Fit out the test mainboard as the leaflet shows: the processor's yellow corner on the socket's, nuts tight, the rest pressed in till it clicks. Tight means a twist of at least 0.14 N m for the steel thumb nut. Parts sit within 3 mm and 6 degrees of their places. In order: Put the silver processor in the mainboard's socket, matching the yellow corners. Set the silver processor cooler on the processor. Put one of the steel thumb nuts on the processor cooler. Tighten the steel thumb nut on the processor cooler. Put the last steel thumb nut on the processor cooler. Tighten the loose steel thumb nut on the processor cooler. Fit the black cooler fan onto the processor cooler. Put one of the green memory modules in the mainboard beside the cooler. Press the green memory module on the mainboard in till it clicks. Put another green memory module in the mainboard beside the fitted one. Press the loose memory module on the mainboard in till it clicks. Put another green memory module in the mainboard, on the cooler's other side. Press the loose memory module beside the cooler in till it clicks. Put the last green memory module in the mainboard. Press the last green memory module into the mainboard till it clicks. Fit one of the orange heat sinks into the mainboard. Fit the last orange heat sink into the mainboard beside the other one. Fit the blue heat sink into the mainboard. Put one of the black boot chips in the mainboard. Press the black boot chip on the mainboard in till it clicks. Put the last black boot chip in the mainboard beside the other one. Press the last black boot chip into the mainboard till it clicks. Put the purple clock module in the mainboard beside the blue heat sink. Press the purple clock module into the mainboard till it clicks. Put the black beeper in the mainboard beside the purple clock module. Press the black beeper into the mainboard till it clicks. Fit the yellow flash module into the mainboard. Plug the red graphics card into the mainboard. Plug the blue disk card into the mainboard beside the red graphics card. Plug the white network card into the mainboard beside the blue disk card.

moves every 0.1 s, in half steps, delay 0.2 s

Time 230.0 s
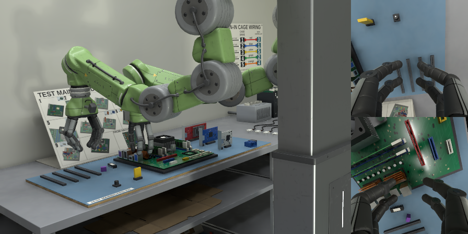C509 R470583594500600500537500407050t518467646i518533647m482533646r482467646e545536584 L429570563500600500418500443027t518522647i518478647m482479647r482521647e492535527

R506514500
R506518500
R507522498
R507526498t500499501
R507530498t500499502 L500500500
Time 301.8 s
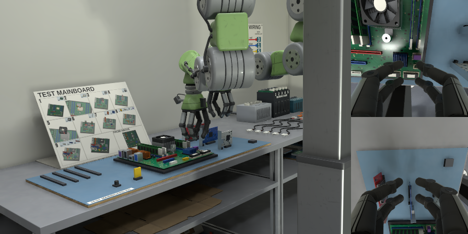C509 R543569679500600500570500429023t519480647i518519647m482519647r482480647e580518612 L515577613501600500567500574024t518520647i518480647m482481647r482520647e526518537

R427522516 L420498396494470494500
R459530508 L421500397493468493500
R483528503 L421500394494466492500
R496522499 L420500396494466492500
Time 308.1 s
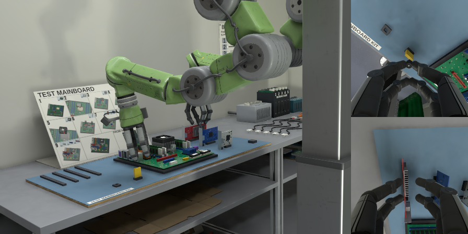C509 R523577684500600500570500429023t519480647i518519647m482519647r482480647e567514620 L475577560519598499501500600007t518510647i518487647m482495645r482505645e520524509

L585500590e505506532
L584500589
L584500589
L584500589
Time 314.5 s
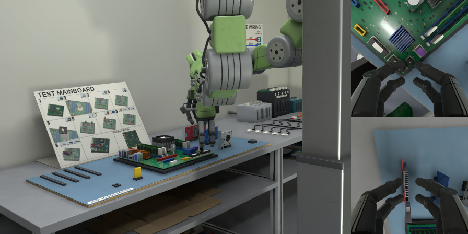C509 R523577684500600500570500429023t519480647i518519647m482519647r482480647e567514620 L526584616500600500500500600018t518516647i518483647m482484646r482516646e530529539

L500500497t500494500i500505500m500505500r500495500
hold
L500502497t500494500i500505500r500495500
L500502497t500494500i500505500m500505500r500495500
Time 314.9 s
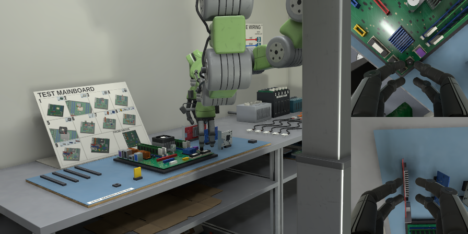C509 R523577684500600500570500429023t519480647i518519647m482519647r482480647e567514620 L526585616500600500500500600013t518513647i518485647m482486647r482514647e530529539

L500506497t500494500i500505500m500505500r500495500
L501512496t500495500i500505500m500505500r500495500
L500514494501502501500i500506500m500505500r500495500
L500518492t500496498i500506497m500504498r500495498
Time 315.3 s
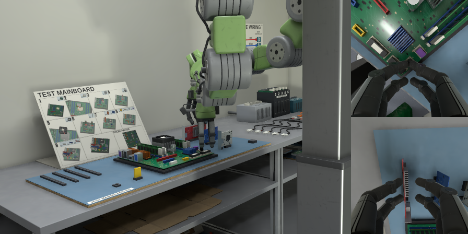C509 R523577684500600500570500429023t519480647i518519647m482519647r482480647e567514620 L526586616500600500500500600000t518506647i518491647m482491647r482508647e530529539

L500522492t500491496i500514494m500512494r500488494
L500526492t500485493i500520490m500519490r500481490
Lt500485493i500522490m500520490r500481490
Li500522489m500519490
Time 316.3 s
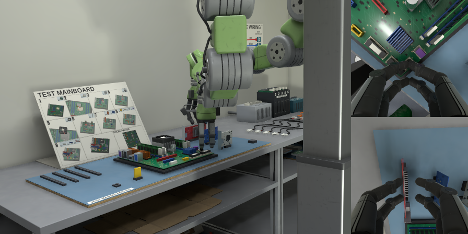C509 R523577684500600500570500429023t519480647i518519647m482519647r482480647e567514621 L526586617498600502501498600000t518505646i518492646m482494646r482505646e531530539

L494470489499496499500t500513501i500490501m500489501r500512501
L472462468500490500500t500509501i500491501
L451464442500482500500
L427472420500474500500
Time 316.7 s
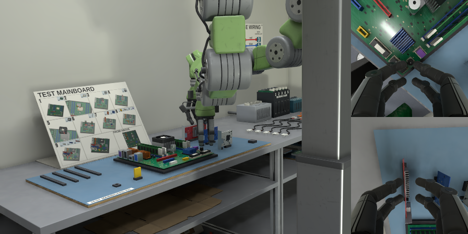C509 R523577685500600500570500429023t519480647i518519647m482519647r482480647e567514620 L525582615499600500499500600015t518516647i518485646m482485646r482515646e530529539

L414484407499466499500
L407494403499460499500
L406498402497456500500
L409500402497456500500
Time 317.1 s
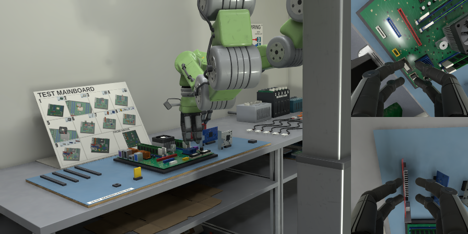C509 R523577684500600500570500429023t519480647i518519647m482519647r482480647e567514620 L510577599500600501479499598019t518518647i518482646m482483647r482517647e527530526

L409500402497456500500
L409502402499458501500
L409506402499460501500
L417510410499466501500
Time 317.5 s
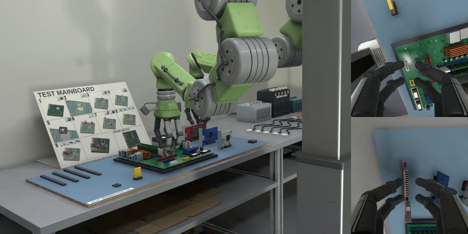C509 R523577684500600500570500429023t519480647i518519647m482519647r482480647e567514620 L491577580501600501450499587019t518518647i518482646m482483647r482517647e525532513

L429516424497474500500
L451522447496484502500
L471526467497490503500
L488522486
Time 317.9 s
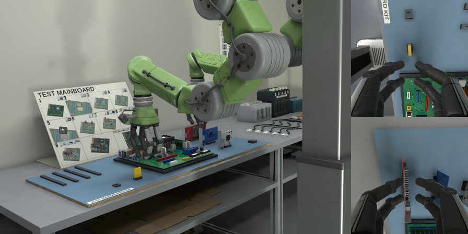C509 R523577684500600500570500429023t519480647i518519647m482519647r482480647e567514620 L475580563501600501432500574019t518518647i518482646m482483647r482517647e525533506

L497514494
hold
hold
hold
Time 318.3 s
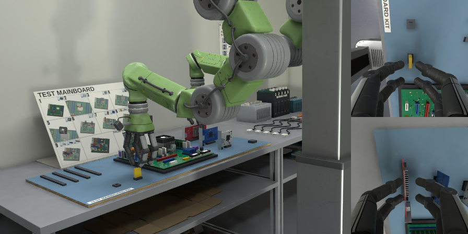C509 R523577684500600500570500429023t519480647i518519647m482519647r482480647e567514620 L472584560500600500430500572019t518518647i518482646m482483647r482517647e526535505

hold
L501500499
L503500500
hold
L501500499
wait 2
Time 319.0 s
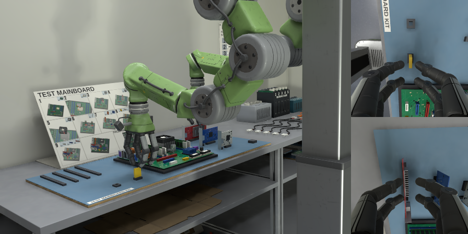C509 R523577684500600500570500429023t519480647i518519647m482519647r482480647e567514620 L472584560500600500430500572019t518518647i518482646m482483647r482517647e526535505

L500508500500498500500
L500516503
L501520501
L501518501
L501514499
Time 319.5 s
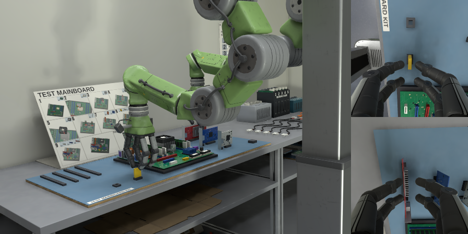C509 R523577684500600500570500429023t519480647i518519647m482519647r482480647e567514620 L472586561500600500430500571019t518518647i518482646m482483647r482517647e525536506

hold
L501502496
hold
hold
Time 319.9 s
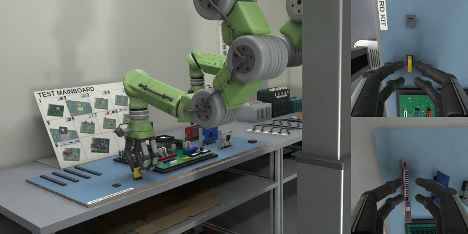C509 R523577684500600500570500429023t519480647i518519647m482519647r482480647e567514620 L472589561500600500430500571019t518518647i518482646m482483647r482517647e526537505

hold
Lt500495500i500504500m500505500r500495500
hold
Lt500495500i500504500m500505500r500495500
Lt500495500i500504500m500505500r500495500
Lt500495500i500504500m500505500r500495500
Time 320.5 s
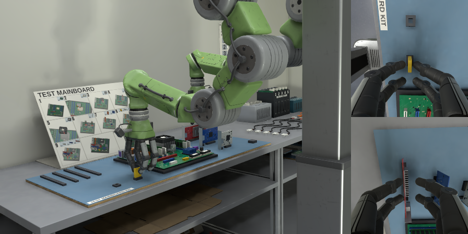C509 R523577684500600500570500429023t519480647i518519647m482519647r482480647e567514620 L472589561500600500430500571012t518513647i518485646m482487647r482514647e526537505

Lt500495500i500504500m500505500r500495500
Li500505500m500505500r500494500
Lt500495498i500506498m500506498r500494498
L501500499t500486492i500520489m500519489r500481489
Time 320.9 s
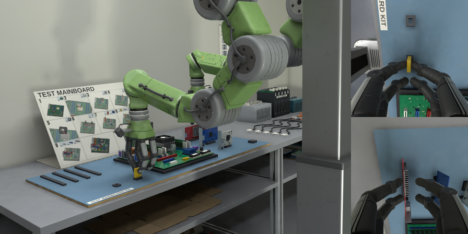C509 R523577684500600500570500429023t519480647i518519647m482519647r482480647e567514620 L472589561500600500430500571005t518509647i518488647m482492647r482508647e526537505

Lt500477486i500532480m500531479r500470479
Lt500474484i500535476m500533476r500467476
Li500535477m500533477
L501496499
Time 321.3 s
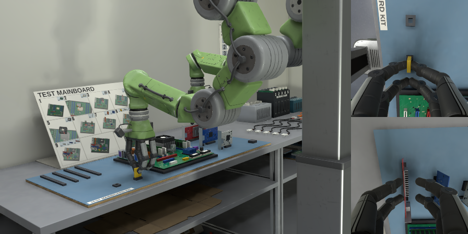C509 R523577684500600500570500429023t519480647i518519647m482519647r482480647e567514620 L472589561500600500430500571001t518507646i518490646m482495645r482505645e526537505

L501494499
L501488499
L501480499
L509466505
L522450518
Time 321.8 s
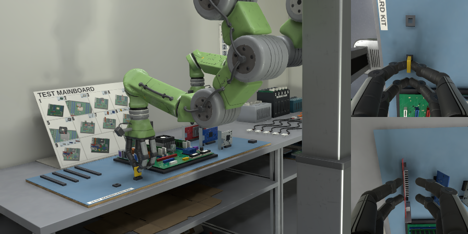C509 R523577684500600500570500429023t519480647i518519647m482519647r482480647e567514620 L472588561500600500430500571000t518507646i518490646m482495645r482505645e526537506

L545448537
L572460561
L589476577
L598488585
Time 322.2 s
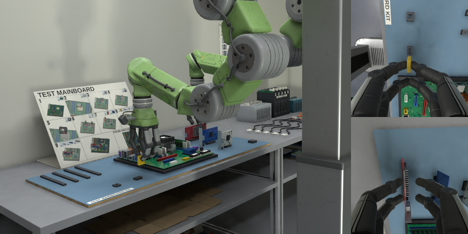C509 R523577684500600500570500429023t519480647i518519647m482519647r482480647e567514620 L477579565499600500430499571000t518507646i518490646m482495645r482505645e525533507

R501498499 L592500583
L584510574
L566518558
L545522537
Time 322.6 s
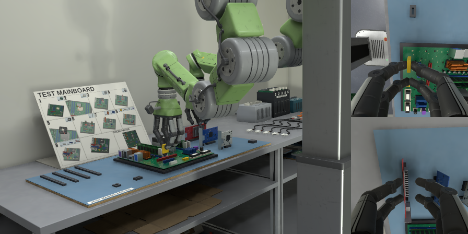C509 R523577684500600500570500429023t519480647i518519647m482519647r482480647e567514620 L495576582499600499430500571000t518507646i518490646m482495645r482505645e526533513

L524520518
L510516504
L501508499
L500504497501500499500
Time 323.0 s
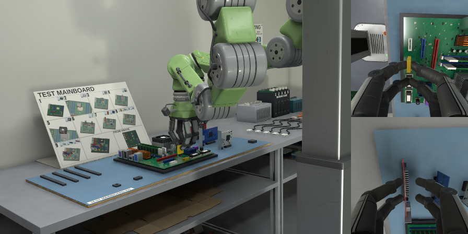C509 R523577684500600500570500429023t519480647i518519647m482519647r482480647e567514620 L506580591499600499430500571000t518507646i518490646m482495645r482505645e527535519

hold
hold
hold
L504498504499500499500
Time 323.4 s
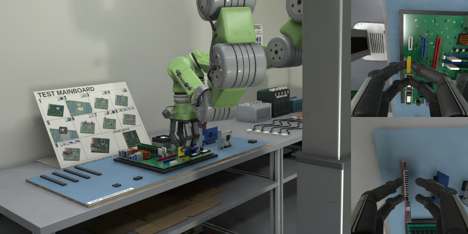C509 R523577684500600500570500429023t519480647i518519647m482519647r482480647e567514620 L506582591500600500430500571000t518507646i518490646m482495645r482505645e527536519

L512498511
L516498518496498499500
L516498518496498499500
L512498511
L506500503
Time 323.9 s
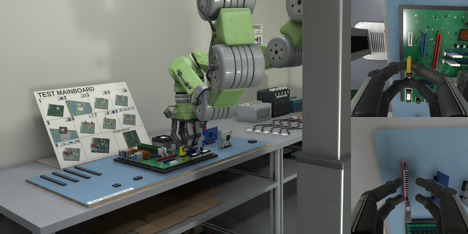C509 R523577684500600500570500429023t519480647i518519647m482519647r482480647e567514620 L508582594501600498429502571000t518507646i518490646m482495645r482505645e527535521

L501500499
L500500497
hold
L500502497
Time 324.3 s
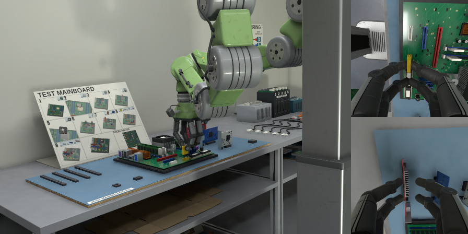C509 R523577684500600500570500429023t519480647i518519647m482519647r482480647e567514620 L509582595501600497429503570000t518507646i518490646m482495645r482505645e526535523

L500506497
L500510497
L500510497
L500510497
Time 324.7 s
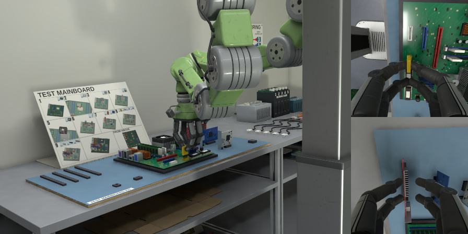C509 R523577684500600500570500429023t519480647i518519647m482519647r482480647e567514620 L509583595501600497429503571000t518507646i518490646m482495645r482505645e526535523

hold
hold
hold
L501510496
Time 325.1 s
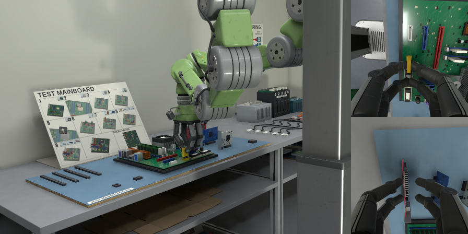C509 R523577684500600500570500429023t519480647i518519647m482519647r482480647e567514620 L509584595501600497429503570000t518507646i518490646m482495645r482505645e526536523

L500516494
L501520493
L500522492
L500522492
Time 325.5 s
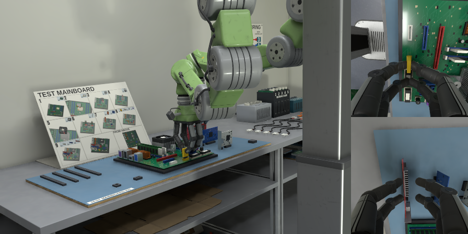C509 R523577684500600500570500429023t519480647i518519647m482519647r482480647e567514621 L509584596501600497429502570000t518507646i518491645m482495645r482505645e526536523

L500522492
L501522490
hold
hold
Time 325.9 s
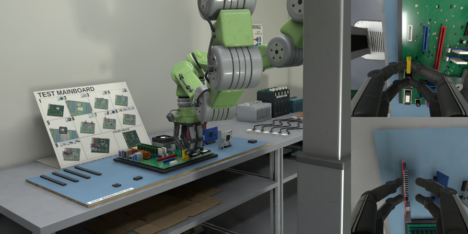C509 R523577684500600500570500429023t519480647i518519647m482519647r482480647e567514621 L509586595500600498429502570000t518506645i518490645m482495645r482505645e527537523

R492510503 L500510494t500481490i500527485m500526484r500475484
R489520506500498500500 L501500496t500494497i500510496m500509496r500491496
R490528504 L500496497t500501500i500500501m500499500r500501500
R494526500 L500492497500500497500t500501500i500499500m500499500
